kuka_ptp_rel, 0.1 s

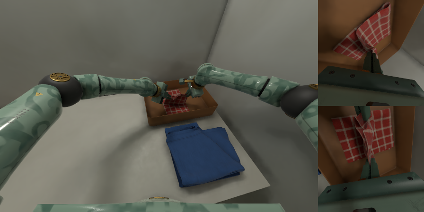R joints 88 33 -92 78 92 -70 -34, 637 -178 107, 36 14 -92, 90 20 39, 3. L joints 93 10 -114 67 101 -21 119, 627 -62 96, 39 -61 -69, 68 -31 66, 2. Torso joints 320. Base. Head 0 49. Camera 151 0 554, 66 0 -75, 0 -100 0

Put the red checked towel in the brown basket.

R: PTP_REL {A1 -0.67, A2 -0.21, A3 -0.21, A4 -0.38, A5 0.33, A6 -0.19, A7 -0.16}
R: GRIP(0.0)
L: PTP_REL {A1 -1.27, A2 -0.05, A3 0.86, A4 -0.62, A5 1.16, A6 -0.71, A7 -1.69}
L: GRIP(2.0)
